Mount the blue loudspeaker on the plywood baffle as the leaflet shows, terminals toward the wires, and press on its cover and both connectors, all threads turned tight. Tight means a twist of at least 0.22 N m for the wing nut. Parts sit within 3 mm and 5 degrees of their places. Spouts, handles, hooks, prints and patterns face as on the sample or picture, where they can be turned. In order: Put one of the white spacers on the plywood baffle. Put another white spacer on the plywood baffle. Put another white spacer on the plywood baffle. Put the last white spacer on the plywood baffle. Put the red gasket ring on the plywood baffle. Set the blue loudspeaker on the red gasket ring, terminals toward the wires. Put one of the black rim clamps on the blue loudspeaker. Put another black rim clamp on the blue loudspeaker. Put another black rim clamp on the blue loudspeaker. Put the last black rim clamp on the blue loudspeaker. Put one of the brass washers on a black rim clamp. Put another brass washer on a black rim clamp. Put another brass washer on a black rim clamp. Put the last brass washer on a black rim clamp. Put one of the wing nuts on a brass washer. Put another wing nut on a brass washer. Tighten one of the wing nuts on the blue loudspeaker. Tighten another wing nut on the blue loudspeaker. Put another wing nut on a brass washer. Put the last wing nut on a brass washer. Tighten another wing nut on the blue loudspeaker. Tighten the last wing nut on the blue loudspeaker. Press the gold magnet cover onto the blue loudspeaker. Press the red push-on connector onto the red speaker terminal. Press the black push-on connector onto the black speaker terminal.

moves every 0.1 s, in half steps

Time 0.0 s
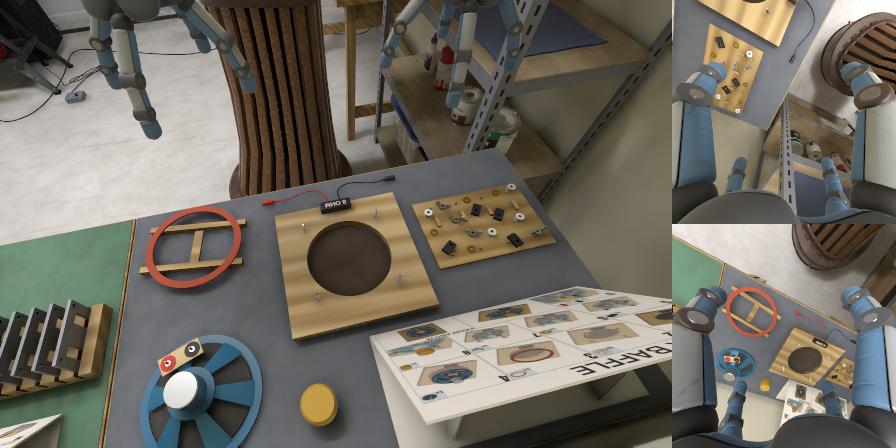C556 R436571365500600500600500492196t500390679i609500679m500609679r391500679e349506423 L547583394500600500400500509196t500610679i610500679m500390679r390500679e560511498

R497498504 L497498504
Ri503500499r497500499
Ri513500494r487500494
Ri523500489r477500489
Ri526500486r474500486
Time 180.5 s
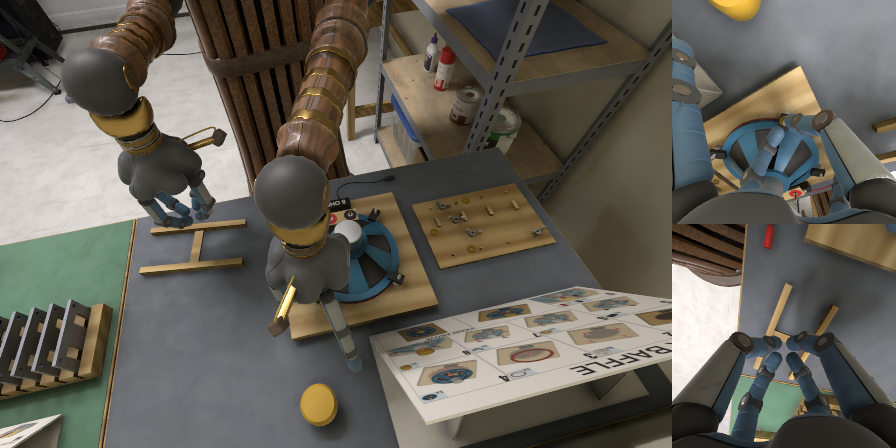C556 R422629344500600500472500404017t500482679i518500679m500518678r482500679e400569446 L486639306500600500412500452011t500516679i642500661m500485679r358500661e504552407

L501488504
L501472504t500499500m500501500
L501448504t500499500m500501500
L501420502
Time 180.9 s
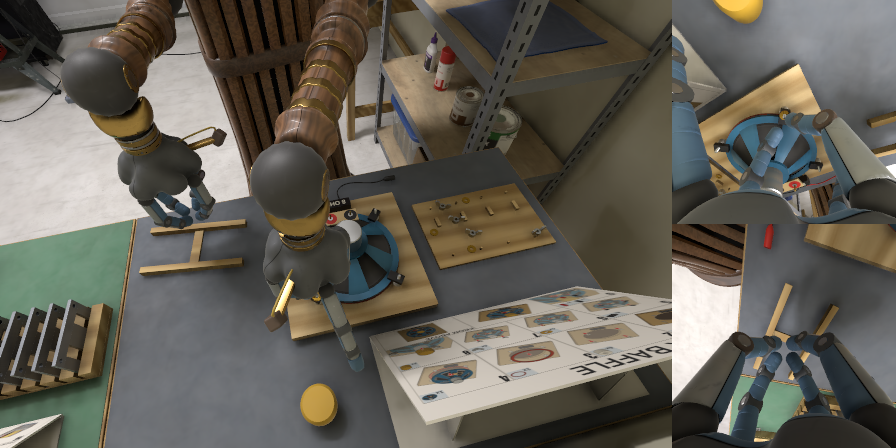C556 R422629344500600500472500404017t500482679i518500679m500518678r482500679e400569446 L486632306500600500412500452012t500516679i646500658m500484679r355500659e504553409

L515408511500504500500
L545416530500512500500
L575436550502518501500
L596458563502522501500
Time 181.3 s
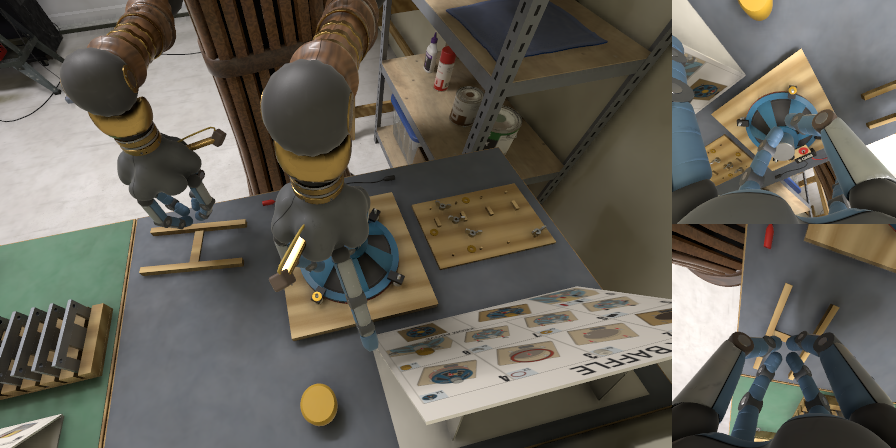C556 R422629344500600500472500404017t500482679i518500679m500518678r482500679e400569446 L495615312500600499409499460012t500516679i646500658m500484679r355500659e508558415

R501498502 L608476570502524501500
L611486574502526499500
L610496573502526499500
L610506573502526499500
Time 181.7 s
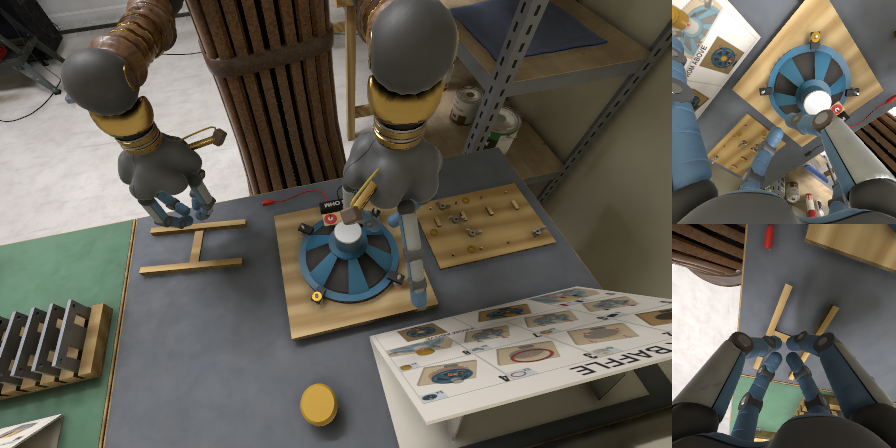C556 R422629345500600500472500404017t500482679i518500679m500518678r482500679e400569446 L519611327499600499402499478012t500516679i646500657m500484679r355500659e516565429

L610516571502526499500
L608526570502526499500
L595542564501522498500
L569564548501516498500
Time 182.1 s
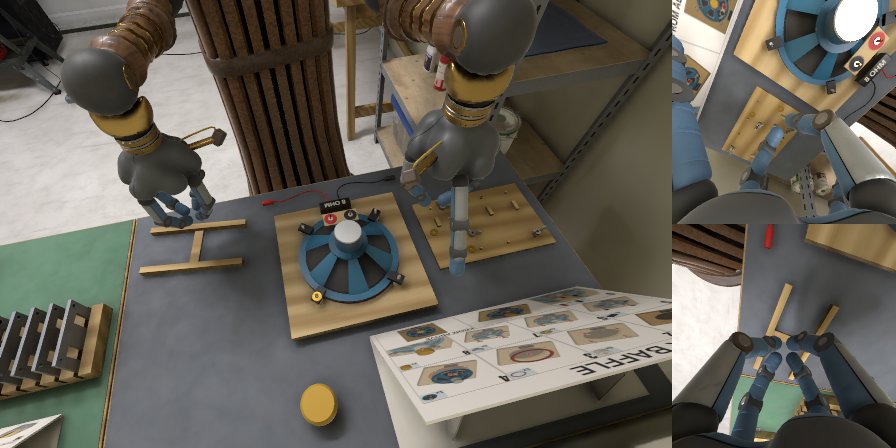C556 R422629344500600500472500404017t500482679i518500679m500518678r482500679e400569446 L542617342499600499400499498012t500516679i646500657m500484679r355500659e522569442

L541568529501510498500
L517550512
L503530503
L499518502500500500500
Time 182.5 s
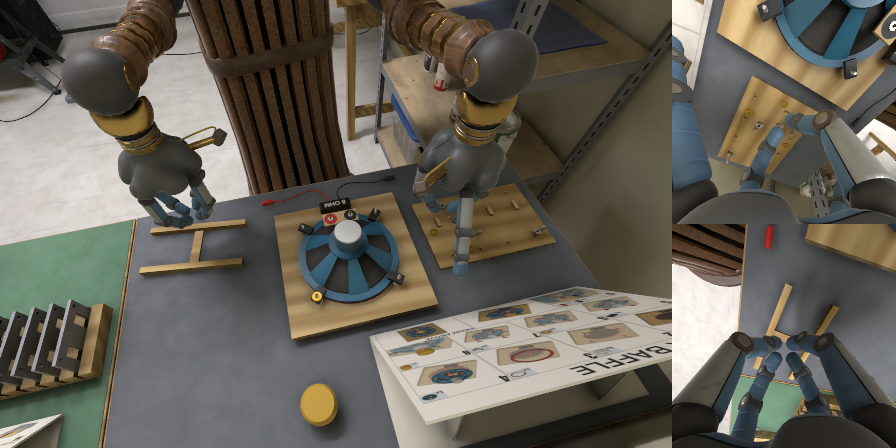C556 R422629344500600500472500404017t500482679i518500679m500518678r482500679e400569446 L547629345500600500400500502012t500516679i646500657m500484679r355500659e522569446

L499510504
hold
hold
hold
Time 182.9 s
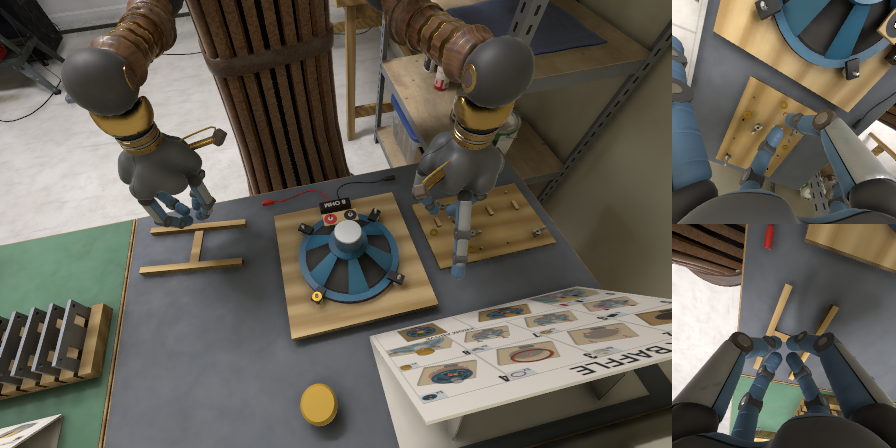C556 R422629344500600500472500404017t500482679i518500679m500518678r482500679e400569446 L547630346500600500400500502012t500516679i646500658m500484679r355500659e522570446

hold
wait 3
L499516502
L500534500
L502548501
